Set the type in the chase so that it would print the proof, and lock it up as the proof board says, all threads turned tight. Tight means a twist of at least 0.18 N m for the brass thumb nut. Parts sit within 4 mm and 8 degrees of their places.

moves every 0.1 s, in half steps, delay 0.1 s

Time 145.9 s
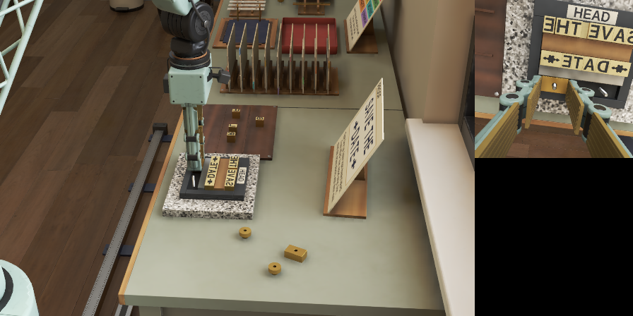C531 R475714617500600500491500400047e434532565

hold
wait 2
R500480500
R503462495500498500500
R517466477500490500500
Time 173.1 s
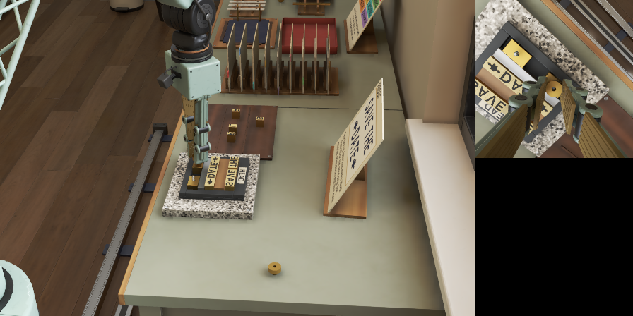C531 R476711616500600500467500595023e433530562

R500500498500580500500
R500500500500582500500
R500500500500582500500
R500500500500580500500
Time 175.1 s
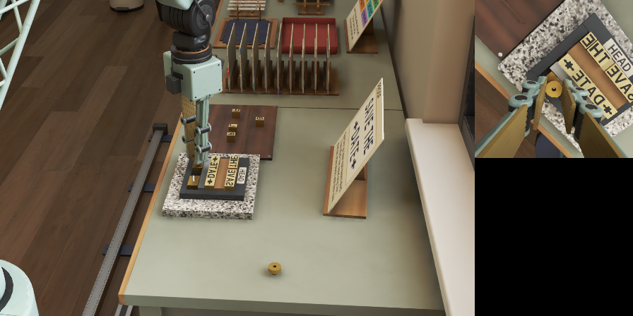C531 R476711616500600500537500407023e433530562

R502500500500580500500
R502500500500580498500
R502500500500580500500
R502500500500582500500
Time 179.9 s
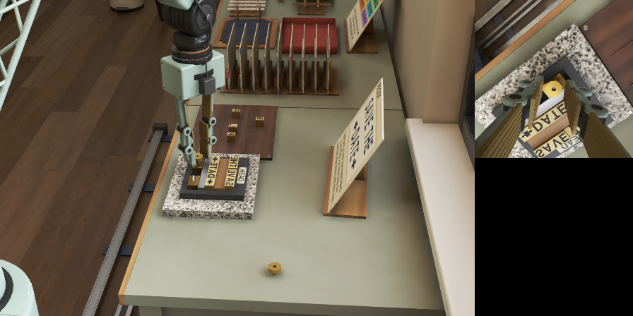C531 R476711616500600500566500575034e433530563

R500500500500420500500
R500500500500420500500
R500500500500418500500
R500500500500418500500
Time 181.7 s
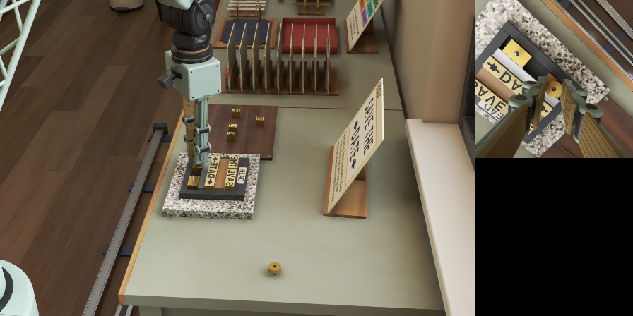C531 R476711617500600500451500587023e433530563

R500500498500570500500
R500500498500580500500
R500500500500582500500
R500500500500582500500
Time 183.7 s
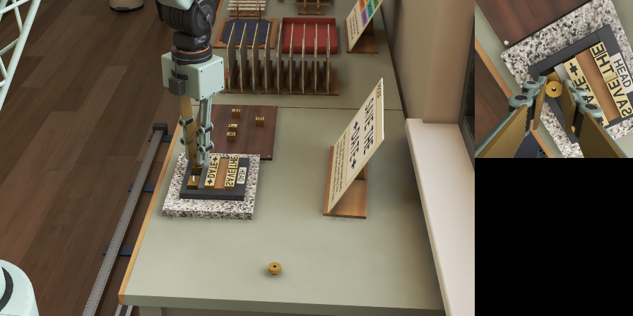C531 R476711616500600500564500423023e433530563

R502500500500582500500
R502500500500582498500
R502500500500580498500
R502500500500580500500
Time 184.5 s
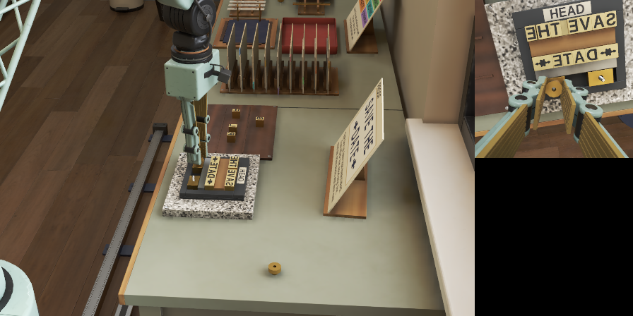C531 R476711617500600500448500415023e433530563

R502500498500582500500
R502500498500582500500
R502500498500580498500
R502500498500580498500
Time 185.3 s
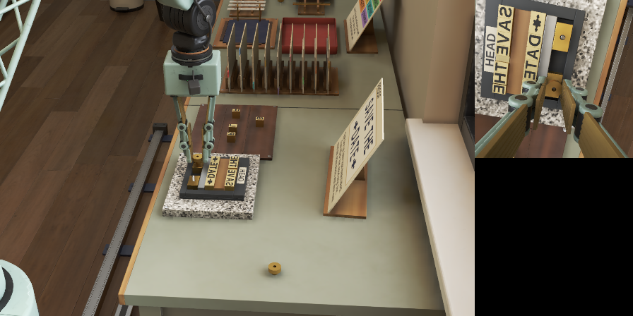C531 R476711617500600500402500518023e433530562

R502500498498514500500
hold
hold
R498500500500494500500
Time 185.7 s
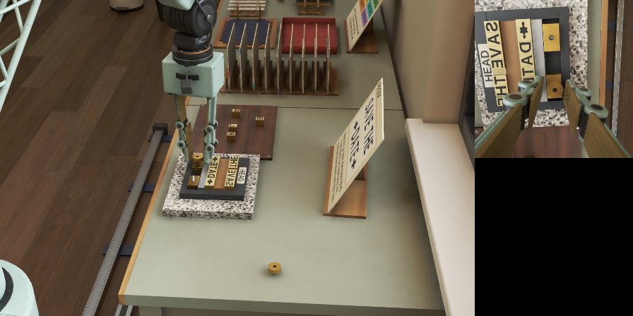C531 R476711616500600500404500528034e434530563

R498500500500468500500
R500500500500438500500
R500500500500422500500
R500500500500418500500
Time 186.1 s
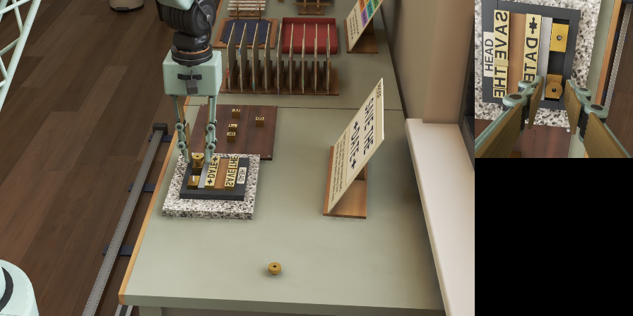C531 R476711616500600500400500497034e433530563

R500500500500420500500
R500500500500420500500
R500500500500418500500
R500500500500418500500
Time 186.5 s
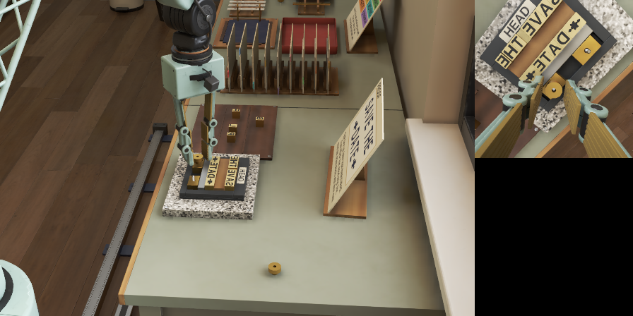C531 R476711616500600500420500439034e433530563

R500500500500420500500
R500500500500420500500
R500500500500420500500
R500500500500420500500
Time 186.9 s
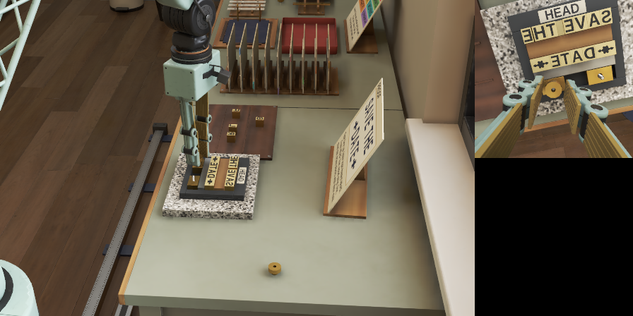C531 R476711616500600500478500403034e433530563

R500498500500420500500
R500500500500420500500
R500500500500420500500
R500500500500420500500
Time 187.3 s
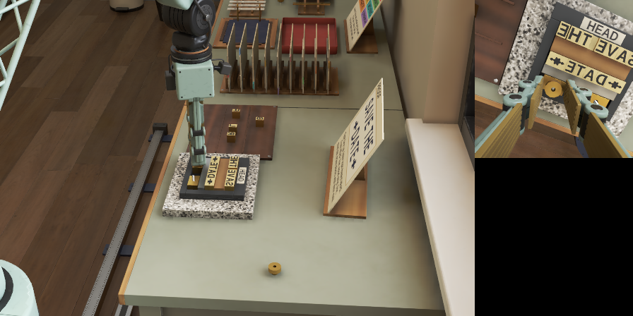C531 R476711616500600500538500407034e433530563

R500500500500420500500
R500500502500420500500
R500500502500420500500
R500500500500422500500
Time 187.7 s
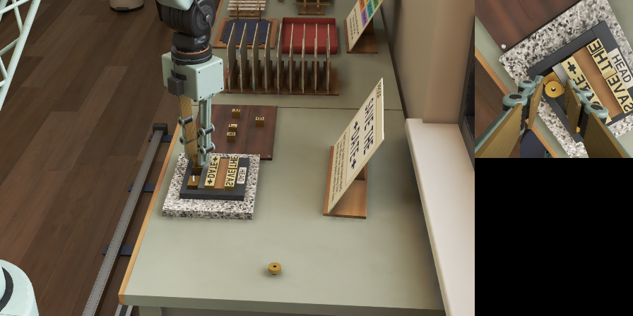C531 R476711616500600500584500446034e433530563

R500500498500444500500
R500500500500468500500
hold
hold
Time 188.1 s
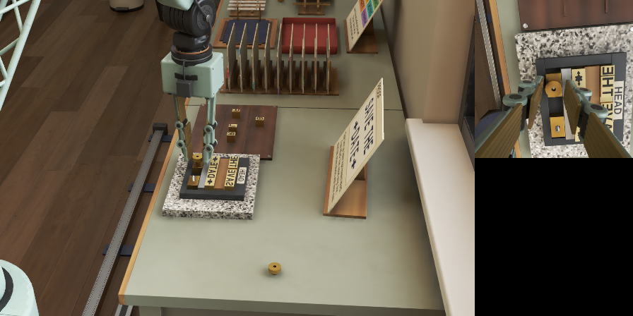C531 R476711616500600500596500473034e433530563

R500500500500500500478
hold
hold
hold
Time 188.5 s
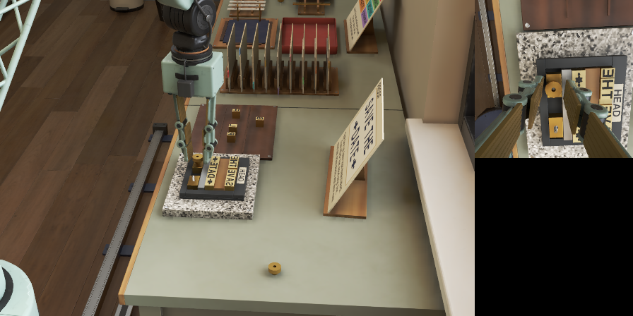C531 R476711616500600500596500473024e433530563

hold
hold
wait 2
R502500500500534500500
R502500500500568500500
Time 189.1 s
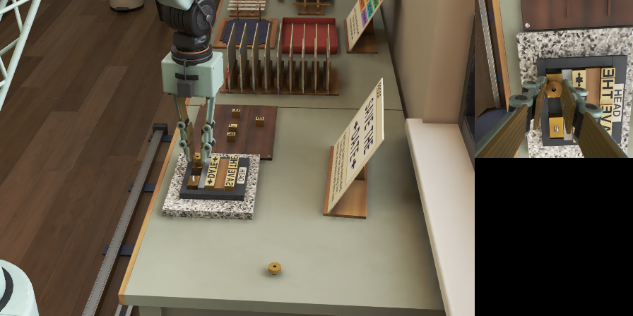C531 R476711616500600500590500456023e433530563

R502500500500580500500
R502500500500580500500
R502500500500580500500
R502500500500580500500
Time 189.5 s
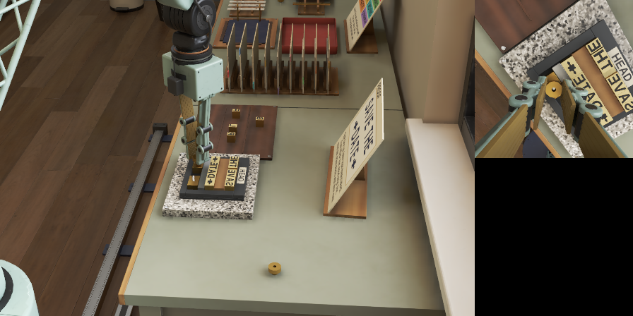C531 R476711616500600500550500413023e433530562

R502500500500582500500
R502500500500582500500
R502500500500580500500
R502500500500580500500
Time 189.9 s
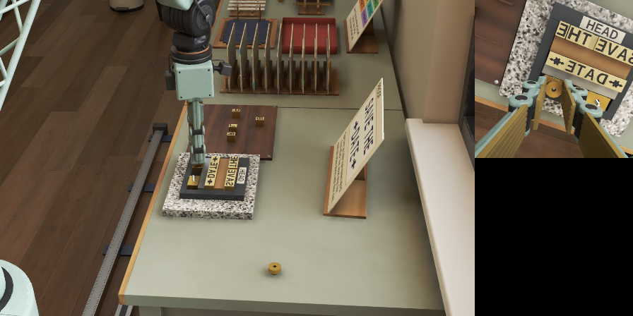C531 R476711616500600500499500400023e433530563

R502500500500576500500
R502500500500562500500
R502500500500548500500
R502500500500542500500
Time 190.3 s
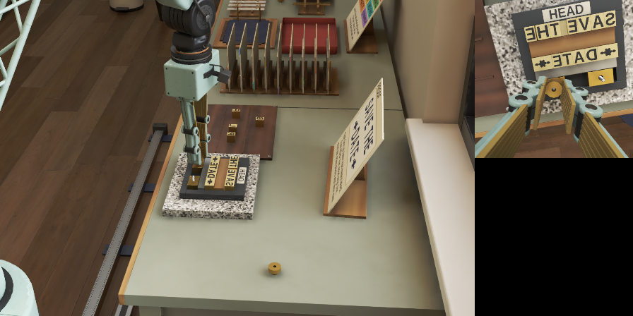C531 R476711616500600500450500414023e433530563

R502500500500542500500
R502500500500542500500
R502500500500540500500
R502500500500530500500
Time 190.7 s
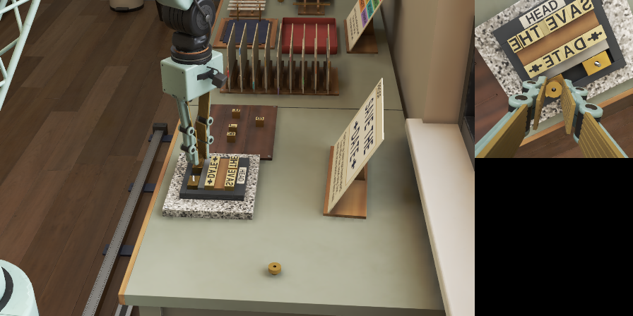C531 R476711616500600500429500430023e433530563

R502500500500520500500
hold
hold
R502500500500512500500
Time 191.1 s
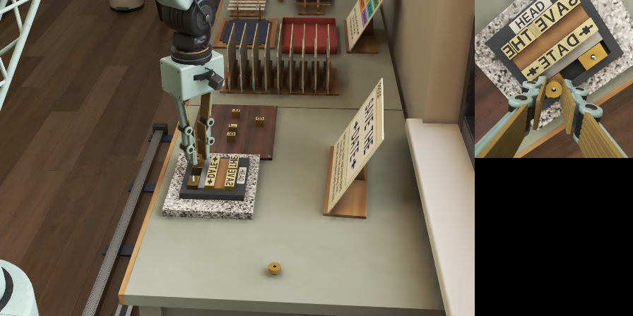C531 R476711616500600500422500437023e433530563

R502500500500524500500
R502500500500528500500
R502500500500526500500
R502500500500516500500
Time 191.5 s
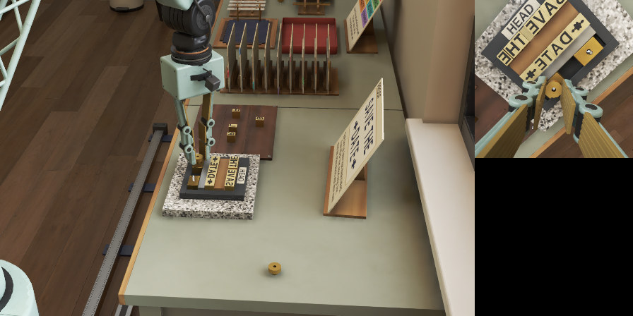C531 R476711616500600500412500452023e433530563

R502500500500506500500
hold
hold
R502500500500512500500
R502500500500524500500
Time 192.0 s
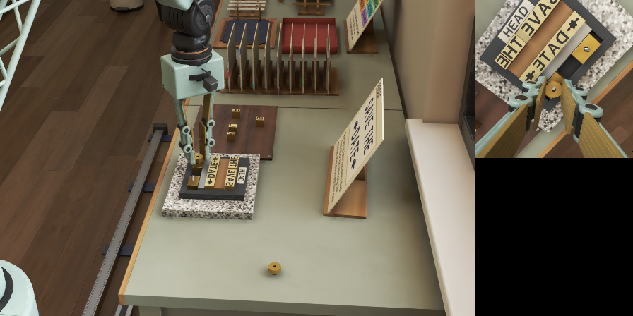C531 R476711616500600500410500457023e433530563

R502500500500528500500
R502500500500526500500
R502500500500516500500
hold
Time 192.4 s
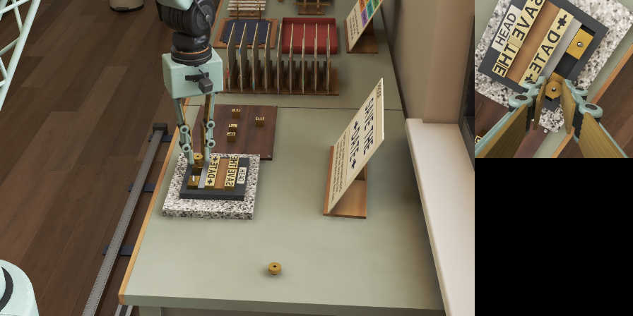C531 R476711616500600500404500473023e433530563

hold
R502500500500512500500
R502500500500524500500
R502500500500528500500
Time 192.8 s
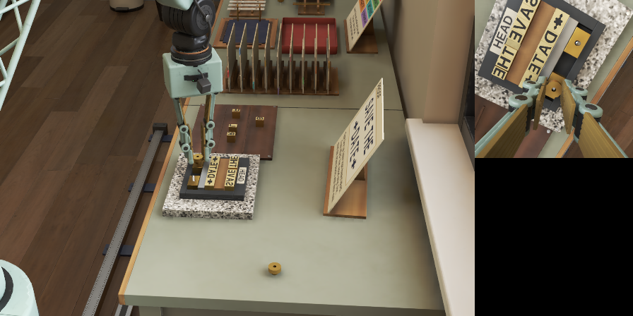C531 R476711616500600500402500482023e433530563

R502500500500526500500
R502500500500516500500
hold
hold
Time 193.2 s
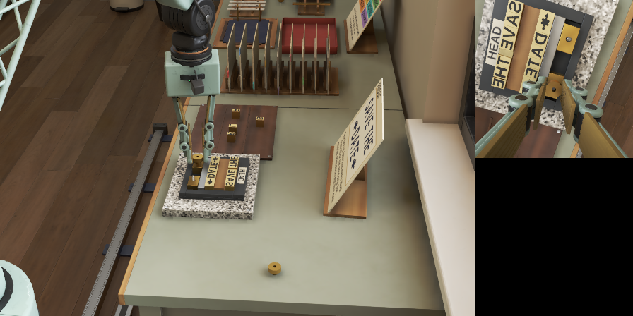C531 R476711616500600500400500494023e433530563

R502500500500512500500
R502500500500524500500
R502500500500528500500
R502500500500526500500
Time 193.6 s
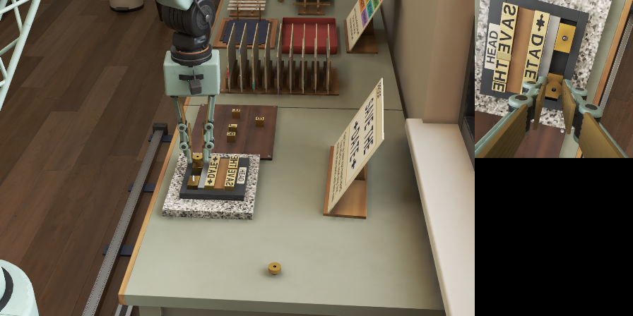C531 R476711616500600500400500506023e433530563

R502500500500516500500
hold
hold
R502500500500512500500
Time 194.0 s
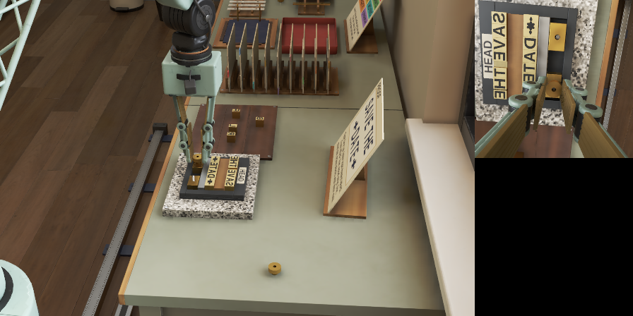C531 R476711616500600500401500515023e433530563

R502500500500524500500
R502500500500528500500
R502500500500526500500
R502500500500516500500
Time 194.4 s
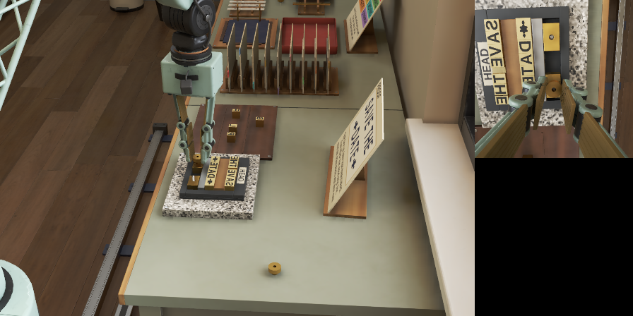C531 R476711616500600500405500531023e433530563

hold
hold
R502500500500512500500
R502500500500524500500
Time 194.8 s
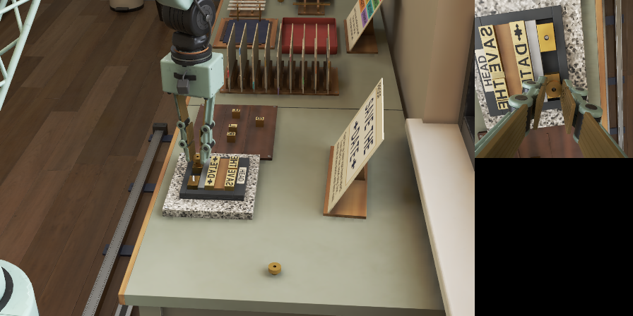C531 R476711616500600500407500536023e433530563

R502500500500528500500
R502500498502524502500
R502500498502514502500
hold
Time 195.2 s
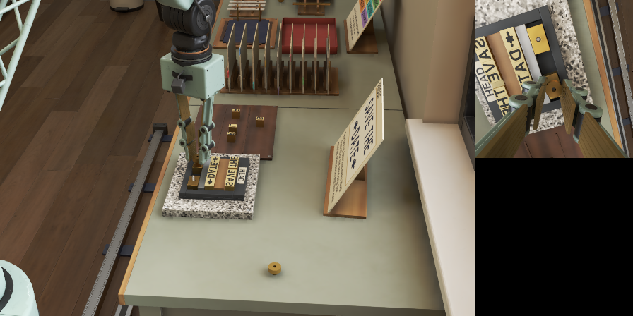C531 R476711616499600501415499553023e434530562

hold
R504500497503510504500
hold
hold
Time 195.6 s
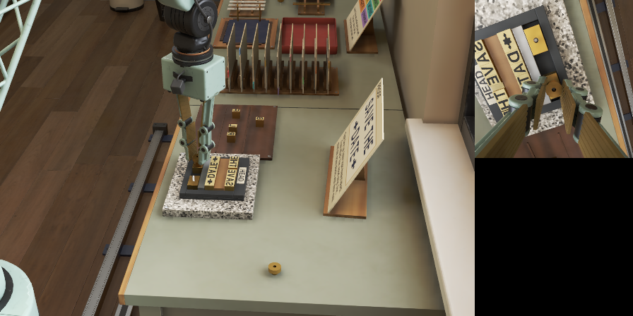C531 R476711616498600503418497557023e435530561

R502500498498502498500
hold
hold
R500500500
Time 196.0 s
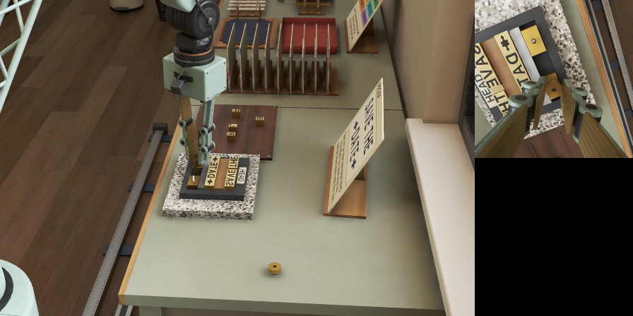C531 R476711616498600502418497558023e435530562

hold
hold
hold
R502500500500500500510
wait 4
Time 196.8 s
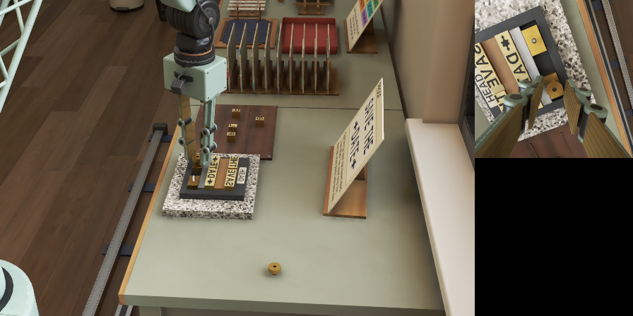C531 R476711616498600502418497558033e435530562

R500498498498490498500
R502498498495478495500
R502498500497456494500
R500500500500434498500
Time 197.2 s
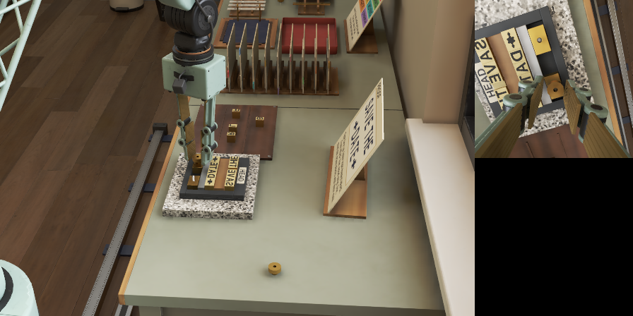C531 R476711616500600500407500536033e434530562

R498500500500422500500
R500500500500420500500
R500500500500420500500
R500500500500420500500
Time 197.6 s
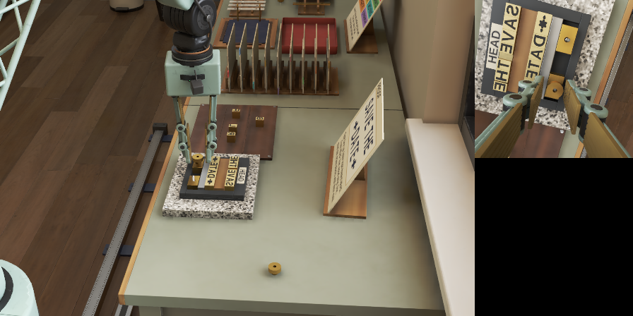C531 R476711616500600500401500483033e434530562

R500500500500420500500
R500500500500420500500
R500500500500422500500
R500500500500422500500
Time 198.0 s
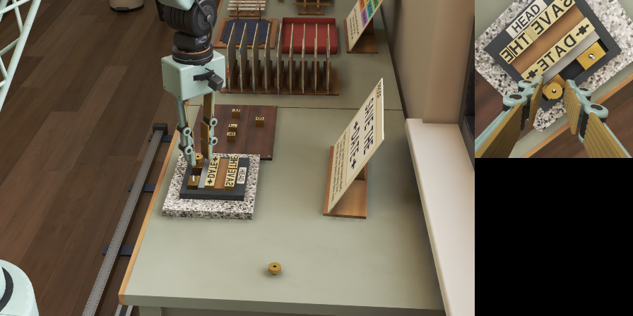C531 R476711616500600500429500430033e434530562

R500500500500420500500
R500500500500420500500
R500500500500422498500
R500500500500422498500
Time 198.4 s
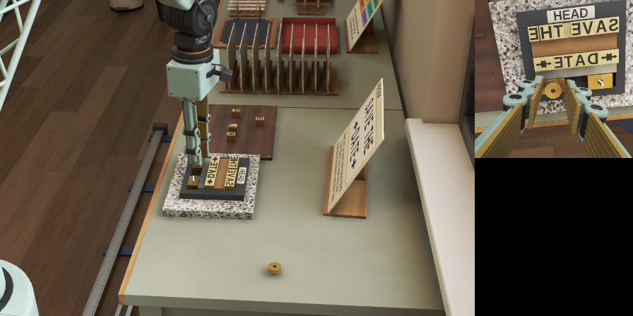C531 R476711616500600500481500402033e434530562

R500500500500420500500
R500500500500420500500
R500500500500422500500
R500500500500420500500
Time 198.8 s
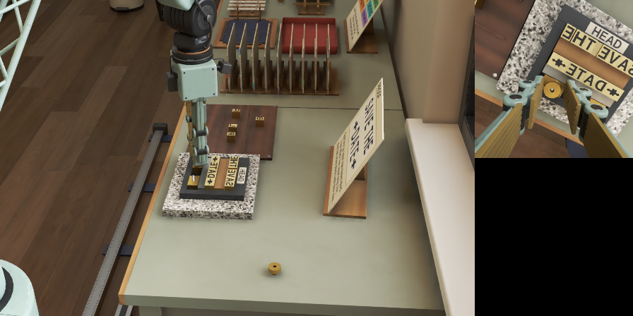C531 R476711616500600500547500412033e433530562

R500500500498420500500
R500500500498422500500
R500500500500422500500
R500500500500420500500
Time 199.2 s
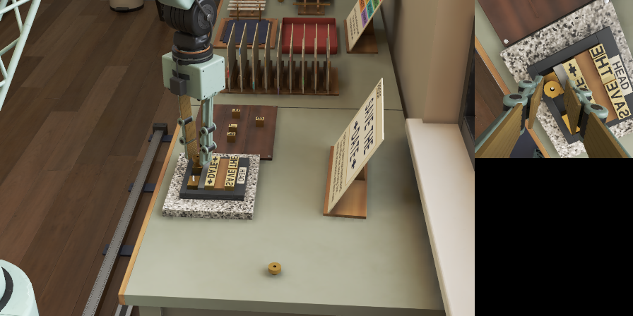C531 R476711616500600500589500454033e434530562

R498500500500420500500
R500500500500420500500
R500500500500422500500
R500500500500422500500
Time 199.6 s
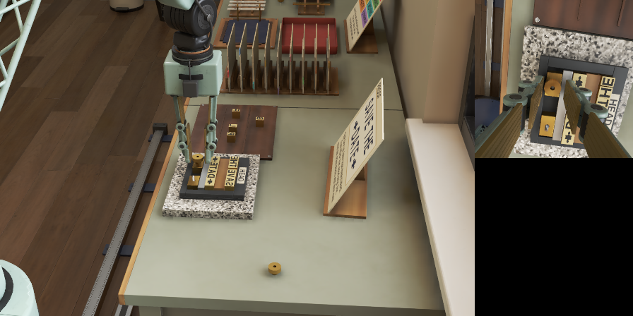C531 R476711616500600500600500506033e434530562

R500500500500420500500
R500500500500420500500
R500500500500422500500
R500500500500422500500
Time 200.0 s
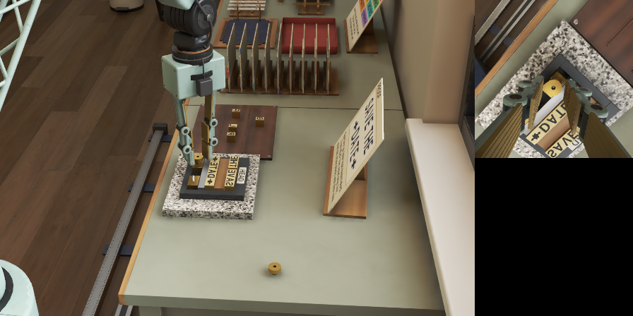C531 R476711616500600500579500562033e434530562

R500500500500420500500
R500500500500420500500
R500500500500422500500
R500500500500420500500
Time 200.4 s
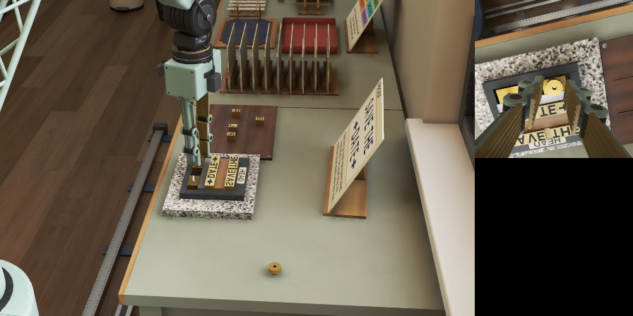C531 R476711616500600500530500596033e434530563

R500500500500422500500
R500500500500440500500
R500500500500464500500
R500500500500484500500
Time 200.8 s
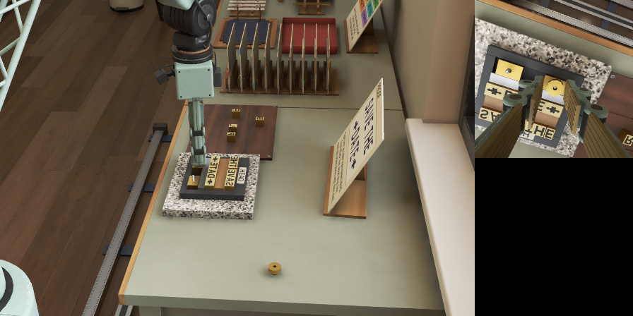C531 R476711616500600500485500599033e433530563

hold
hold
hold
R498500500500500500479
hold
